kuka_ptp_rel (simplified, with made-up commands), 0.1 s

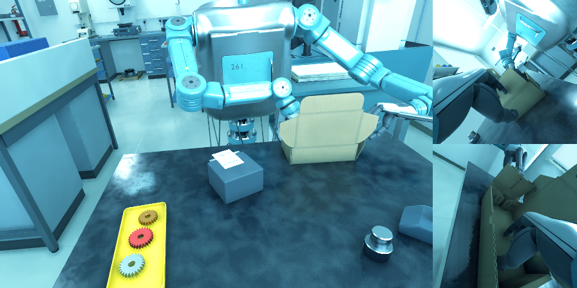R joints 72 4 -94 97 31 -64 56, 409 133 17, -1 0 -100, 69 73 0, 37, tips 14 10 124, 15 81 125, 7 44 73. L joints 37 45 -18 60 126 -101 -105, 450 311 73, 3 -67 -74, 11 74 -67, 28, tips 15 -16 124, 15 -75 125, 6 -43 74. Torso joints 246. Base. Camera 1129 -250 477, -87 9 -48, 15 99 -8

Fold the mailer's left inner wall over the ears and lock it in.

R: GRIP(36.4)
L: PTP_REL {A1 -1.66, A2 -1.38, A3 1.07, A4 0.18, A5 1.58, A6 0.67, A7 -0.80}
L: GRIP(30.4)
